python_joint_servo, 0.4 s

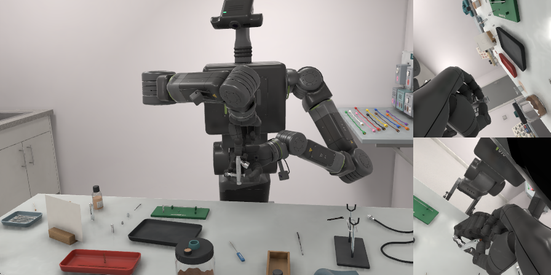R joints 97 8 -91 57 131 -114 -116, 437 -36 220, -5 1 -100, -99 12 5, 6, tips 17 32 107, 18 62 108, 6 44 74, -9 40 66, -21 40 59. L joints 27 25 -45 122 38 -39 -78, 446 -44 151, 91 -33 -24, 34 94 0, 0, tips 18 -35 106, 19 -55 108, 7 -45 63, -10 -43 56, -22 -42 51. Torso joints 369. Base. Camera 1378 -68 502, -97 -5 -24, -4 100 -4
right.servo_j([1.695, 0.141, -1.593, 0.988, 2.294, -1.990, -2.017])
right.gripper.move(0.006)
right.move_thumb(0.017, 0.032, 0.107)
right.move_index(0.018, 0.062, 0.108)
right.move_middle(0.006, 0.044, 0.074)
right.move_ring(-0.009, 0.040, 0.066)
right.move_little(-0.021, 0.040, 0.059)
left.servo_j([0.471, 0.442, -0.791, 2.126, 0.656, -0.678, -1.355])
left.gripper.move(0.000)
left.move_thumb(0.018, -0.035, 0.106)
left.move_index(0.019, -0.055, 0.108)
left.move_middle(0.007, -0.045, 0.063)
left.move_ring(-0.010, -0.043, 0.056)
left.move_little(-0.022, -0.042, 0.051)
torso.move(0.369)
base.move(0.000, 0.000, 0.000)

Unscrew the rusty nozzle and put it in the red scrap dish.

right.servo_j([1.690, 0.331, -1.575, 1.192, 2.359, -1.657, -1.568])
right.move_index(0.017, 0.062, 0.108)
right.move_little(-0.021, 0.040, 0.060)
left.servo_j([0.472, 0.442, -0.791, 2.127, 0.656, -0.679, -1.354])
left.move_thumb(0.019, -0.055, 0.094)
left.move_index(0.024, -0.034, 0.090)
left.move_ring(-0.010, -0.042, 0.057)
